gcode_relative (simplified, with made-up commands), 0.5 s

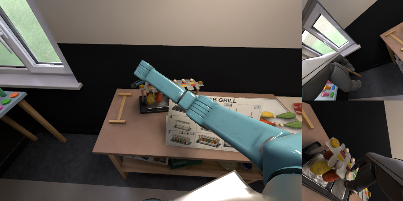R 616 -260 179, -14 -42 -90, 92 -40 4, 19, tips 16 23 124, 16 71 125, 6 43 72. L 489 372 334, 0 0 -100, -100 0 0, 20, tips 15 -22 124, 15 -71 126, 6 -43 74. Base. Head -20 46. Camera 118 -27 629, 66 -24 -71, -34 -94 0

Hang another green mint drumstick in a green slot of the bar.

T1 G91 G1 X-4.7 Y-16.2 Z33.7 A0.4 B0.3 C1.5 S19.4
T2 G91 G1 X0.0 Y0.0 Z0.0 A0.0 B0.0 C0.0 S20.5
